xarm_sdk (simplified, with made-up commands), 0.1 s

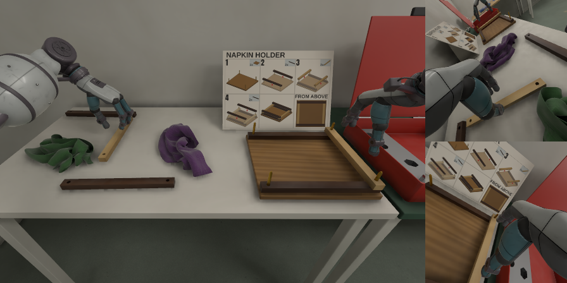R 750 -419 115, 1 0 -100, 100 -6 1, 119, tips 22 -12 152, 30 128 154, 6 128 155. L 894 350 64, 0 0 -100, -1 100 0, 36, tips 21 -30 153, 30 -86 155, 6 -86 154. Base. Head 0 35. Camera 269 0 432, 81 0 -58, 0 -100 0
right.set_servo_cartesian([750.3, -418.6, 114.9, 179.6, 0.0, 86.4])
right.set_gripper_position(850)
right.move_thumb(21.5, -12.1, 152.2)
right.move_index(29.9, 128.3, 154.1)
right.move_middle(5.6, 128.5, 154.7)
left.set_servo_cartesian([893.9, 350.1, 64.0, -179.9, -0.2, -179.6])
left.set_gripper_position(255)
left.move_thumb(21.2, -30.0, 153.4)
left.move_index(29.6, -86.1, 154.6)
left.move_middle(6.0, -86.1, 154.3)
base.move(0.0, 0.0, 0.0)
head.move(0.0, 35.5)

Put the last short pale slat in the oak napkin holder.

right.set_servo_cartesian([750.5, -418.8, 114.5, 179.6, 0.0, 86.4])
right.move_thumb(21.4, -12.5, 152.7)
right.move_index(29.8, 128.4, 154.0)
right.move_middle(5.7, 128.4, 154.6)
left.set_servo_cartesian([897.9, 351.1, 41.0, -179.9, -0.2, -179.6])
left.set_gripper_position(254)
left.move_thumb(21.6, -30.7, 152.8)
left.move_index(29.6, -86.4, 154.7)
left.move_middle(6.0, -86.0, 154.5)
